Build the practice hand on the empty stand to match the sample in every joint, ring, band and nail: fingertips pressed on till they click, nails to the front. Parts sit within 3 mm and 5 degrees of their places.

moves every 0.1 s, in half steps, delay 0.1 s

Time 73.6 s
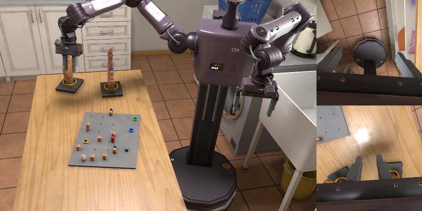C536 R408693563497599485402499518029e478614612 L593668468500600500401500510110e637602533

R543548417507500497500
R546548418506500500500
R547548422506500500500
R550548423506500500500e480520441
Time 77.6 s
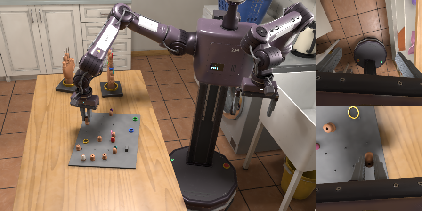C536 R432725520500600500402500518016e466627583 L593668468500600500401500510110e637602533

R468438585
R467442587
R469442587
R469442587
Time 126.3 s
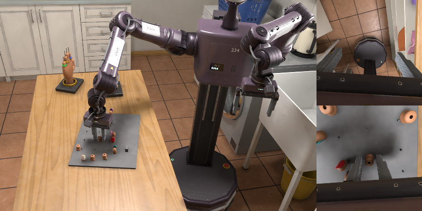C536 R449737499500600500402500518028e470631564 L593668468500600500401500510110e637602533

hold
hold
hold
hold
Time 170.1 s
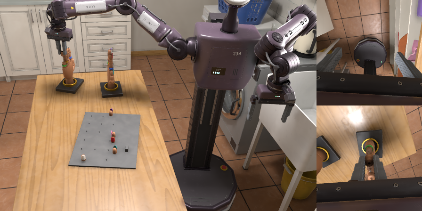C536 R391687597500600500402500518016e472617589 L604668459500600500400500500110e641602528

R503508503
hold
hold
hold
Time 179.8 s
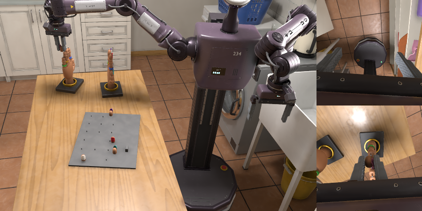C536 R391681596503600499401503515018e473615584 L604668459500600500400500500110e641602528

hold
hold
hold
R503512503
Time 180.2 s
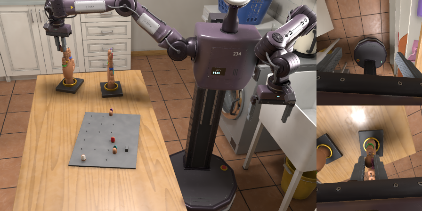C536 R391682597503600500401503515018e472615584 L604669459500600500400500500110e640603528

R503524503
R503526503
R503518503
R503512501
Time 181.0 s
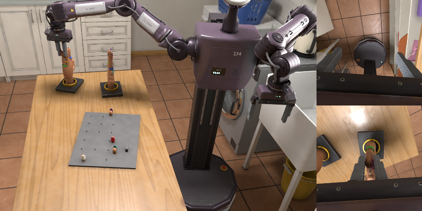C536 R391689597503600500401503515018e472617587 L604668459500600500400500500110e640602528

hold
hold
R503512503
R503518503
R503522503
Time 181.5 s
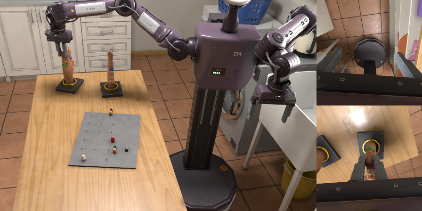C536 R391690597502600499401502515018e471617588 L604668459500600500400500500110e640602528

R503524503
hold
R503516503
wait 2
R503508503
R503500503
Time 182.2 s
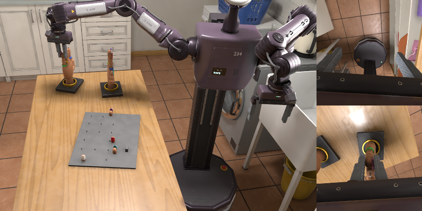C536 R391691597502600499401502515018e471618588 L604669459500600500400500500110e640602528

R503496503
R503492503
hold
hold
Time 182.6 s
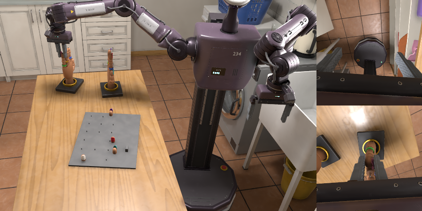C536 R391691597503600500401503515018e471618588 L603668459500600500400500500110e640603528

hold
hold
hold
R503498501
R503502501500500500510
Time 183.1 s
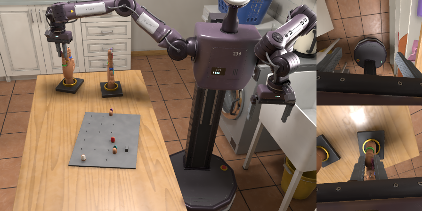C536 R391691597503600500401503515018e471617588 L604668459500600500400500500110e640603528

hold
hold
hold
hold
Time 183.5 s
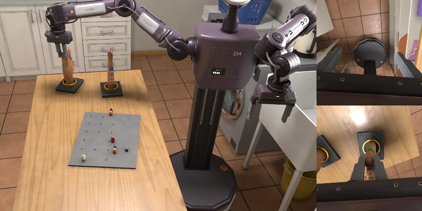C536 R391691597503600500401503515018e471618588 L604668459500600500400500500110e641602528

hold
R503496503
R503476503
R504454500
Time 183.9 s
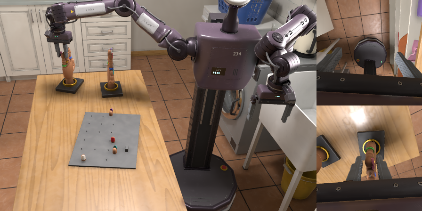C536 R391690597503600500401503515028e471618588 L604668459500600500400500500110e641602528

R507438491500496500500
R510436475500490500500
R516462447500486500500
R524494422500482500500
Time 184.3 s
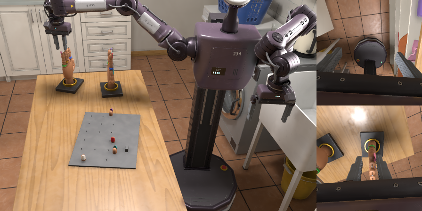C536 R392678593503600500401503510028e473614582 L604668459500600500400500500110e640602528

R529518412503480501500
R532530411503480501500
R535538412500480500500
R537540413500478500500
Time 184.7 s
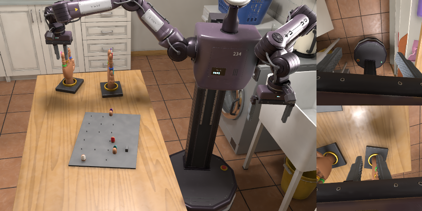C536 R398683573502600503400502496028e478609580 L604668459500600500400500500110e640602528

R540538414503474501500
R541538418503472501500e506494487
R545540416501472502500
R548540418501470502500
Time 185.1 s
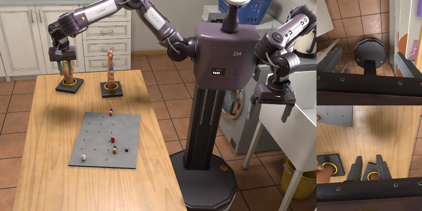C536 R406692554501600505403502476028e479607579 L604668459500600500400500500110e640602528

R548538419503468501500
R551536421503468501500
R554532422501468502500
R558530422501466502500
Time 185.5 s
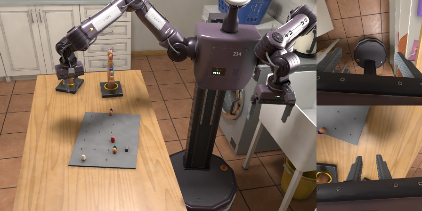C536 R417701535498600507412502453028e479607576 L604668459500600500400500500110e641602528

R563526423501466502500e490512474
R564524422501466502500
R565522424501468502500e491514465
R568518427501470502500e489516466
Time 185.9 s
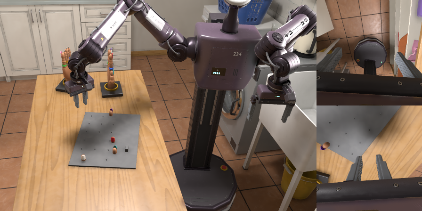C536 R430707517495600507427501432028e478608571 L604668459500600500400500500110e641602528

R571516428501470502500
R574516431501470502500
R575516433501474502500e497516454
R578518434499476503500e497520452
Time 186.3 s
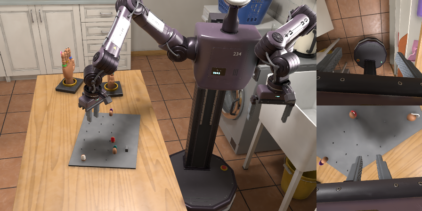C536 R445711500491599507444501417028e478610562 L604668459500600500400500500110e641602528

R577524438499478503500e505516447
R577528443501478502500e505522445
R569538450500480500500e503528445
R556548462498482501500
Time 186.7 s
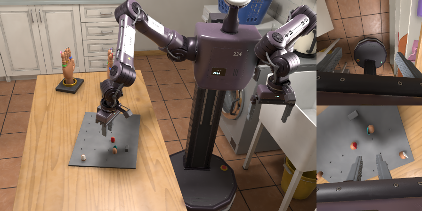C536 R462717486489599506459501409028e478614552 L604668459500600500400500500110e641602528

R535544480499482503500
R517532494498484501500
R506516500498490501500
hold
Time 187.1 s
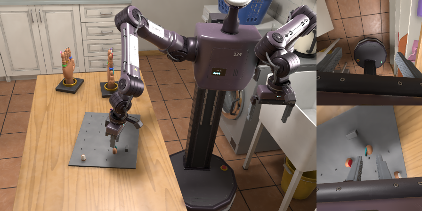C536 R468727481487599504471500404028e479618545 L604668459500600500400500500110e640602528

R501498502
hold
hold
hold
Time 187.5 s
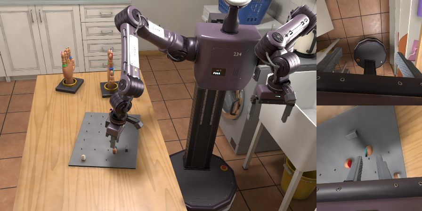C536 R468727481487599504471500404028e479618544 L604668459500600500400500500110e640602528

R501516504500504500500
R501534504500506500500
R501542502500504500500
R501540502
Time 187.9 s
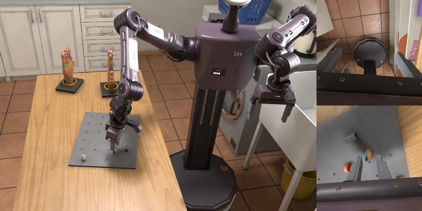C536 R468732481487599504469500405028e478620543 L604668459500600500400500500110e640602528

R501528504
R503512503
R503502501
hold
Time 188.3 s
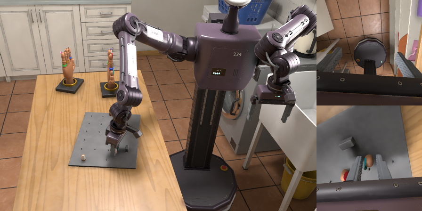C536 R468738481487599504468500405028e477623540 L604668459500600500400500500110e640602528

hold
R501498504500500500472
hold
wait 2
R503498501
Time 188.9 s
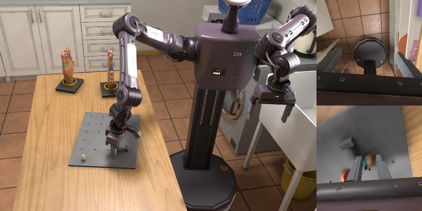C536 R468738482487599504468500405020e477623540 L604668459500600500400500500110e640602528

hold
hold
hold
R503474501
R501446502
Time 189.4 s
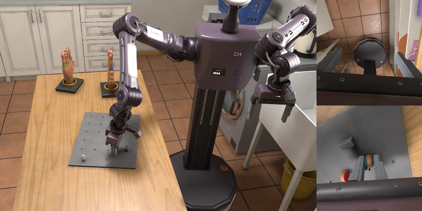C536 R468738482487599505468500405018e477623540 L604668459500600500400500500110e640602528

R500420504
R495402504e508468527
R484394502500494500500e506472528
R468398501500490500500e512472521
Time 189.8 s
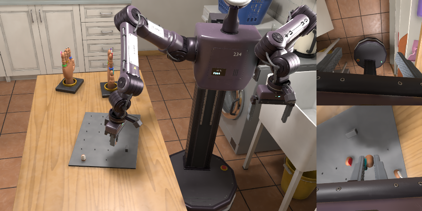C536 R467722481487599504469500405018e478617547 L604668459500600500400500500110e641602528

R448410503500488500500e516474513
R432420502500484500500e505490507
R419432507501482502500e501498502
R411446515501484502500e507496495
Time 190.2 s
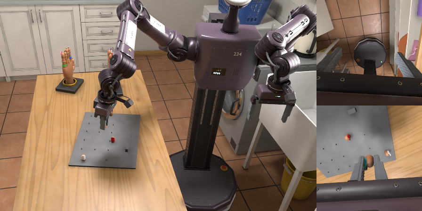C536 R456702481487599502478500402018e479612552 L604668459500600500400500500110e640602528

R405458521500482500500
R403466526500480500500
R403470533499480503500
R404472539499478503500
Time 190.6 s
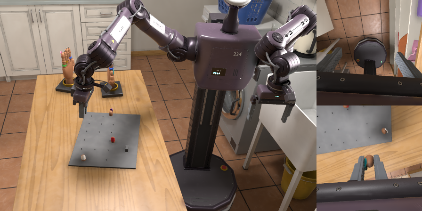C536 R435692485487599501492500400018e480611553 L604668459500600500400500500110e640602528

R406474546498476501500
R410474551498476501500
R414472556501474502500
R419472563501474502500
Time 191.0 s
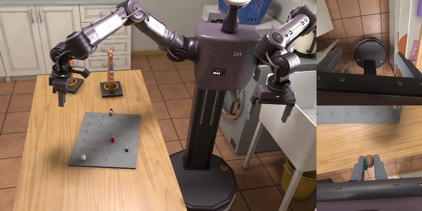C536 R414686495487599498510499400018e479613553 L604668459500600500400500500110e641602528

R424474570498472501500
R428474575498470501500
R434476581500470500500
R440476585500470500500
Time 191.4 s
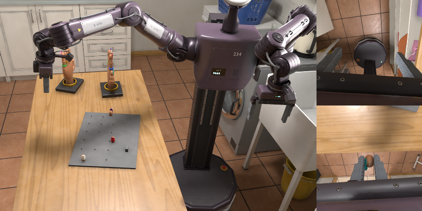C536 R396681510488599494531499405018e476615554 L604668459500600500400500500110e641602528

R446476589498470501500
R452476593499470503500
R460478597501470502500
R468478600500470500500
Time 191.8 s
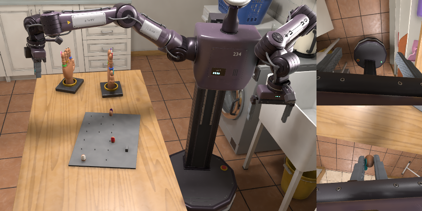C536 R383676529489599491552498415018e472618559 L604668459500600500400500500110e641602528

R475480604500470500500
R480480604500470500500
R489480605500470500500
R496480607500472500500
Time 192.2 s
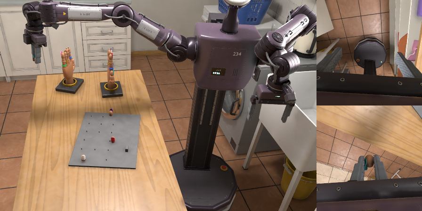C536 R376672551492599489571498430018e469620567 L604668459500600500400500500110e641602528

R505480607500474500500
R511482607500474500500
R517480605500474500500
R521482605500476500500
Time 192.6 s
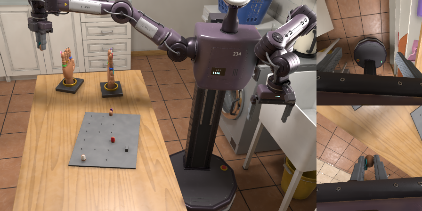C536 R376668575494599487584498446018e469620578 L604668459500600500400500500110e641603528

R529482604502478499500
R535484602502480499500
R540492600500480500500
R544506599500480500500
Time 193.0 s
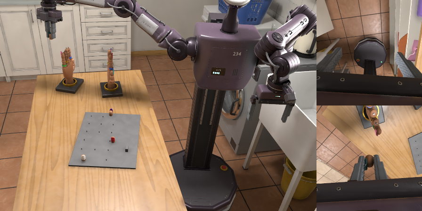C536 R382664597497599486592498462018e472617589 L604668459500600500400500500110e640603528

R546528592502482499500
R543550580502484499500
R535574559500484500500
R525590538500486500500
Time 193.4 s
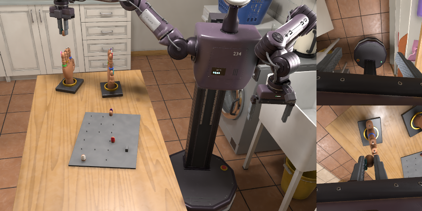C536 R391670617499599486597497475018e478613598 L604668459500600500400500500110e640603528

R513594518500490500500
R505588507500492500500
R503566503
R503542501
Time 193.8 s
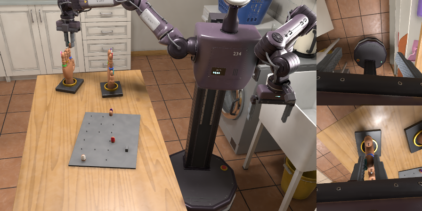C536 R394691622501599486599497484018e478616602 L604668459500600500400500500110e640603528

R505518502
R503504503
hold
hold
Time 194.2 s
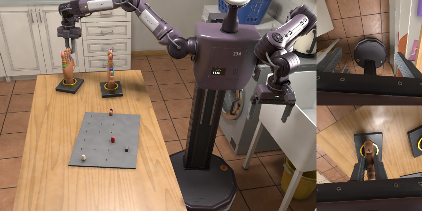C536 R394697622501599486599497484018e477617603 L604668459500600500400500500110e640603528

R503498501
hold
R503504503
R505518502
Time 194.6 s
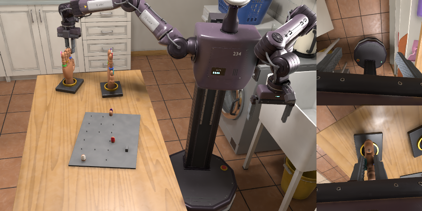C536 R394697622501599486599497484018e477617603 L604668459500600500400500500110e640603528

R507526502
R504524500
R503516501
R501508502
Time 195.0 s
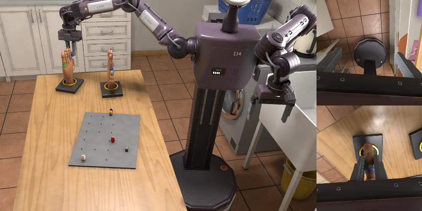C536 R395702622501599486599497484018e476618604 L604668459500600500400500500110e640603528

R501506502
R503508503
R503508503
R503506501
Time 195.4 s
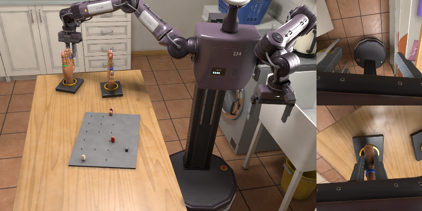C536 R395704622500599486599497484018e476619604 L604668459500600500400500500110e640603528

hold
hold
R503514497
R502524495
